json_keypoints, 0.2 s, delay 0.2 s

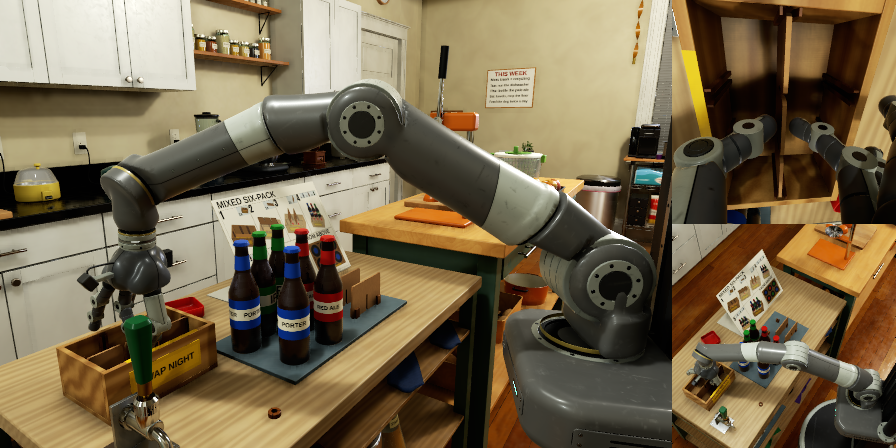R 795 25 88, 11 -4 -99, 92 -37 12, 12, tips 0 -20 175, 30 100 173, 0 15 178, -30 100 173. Base. Camera 279 697 475, 22 -95 -23, -98 -22 -1
{"arm": {"points": [781.4, 29.7, 206.8, 779.9, 30.5, 85.8, 809.1, 18.6, 89.5], "thumb": [0.0, -19.5, 175.1], "index": [30.3, 100.3, 173.2], "middle": [0.0, 15.4, 177.9], "ring": [-30.3, 100.3, 173.2]}, "base": [0.0, 0.0, 0.000]}

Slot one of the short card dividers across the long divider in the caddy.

{"arm": {"points": [780.3, 28.4, 226.1, 775.7, 30.5, 104.7, 811.1, 16.2, 109.2], "thumb": [0.0, -22.4, 176.1], "index": [30.3, 122.9, 158.3], "middle": [0.0, 19.9, 177.9], "ring": [-30.3, 122.9, 158.3]}, "base": [0.1, 0.0, 0.000]}
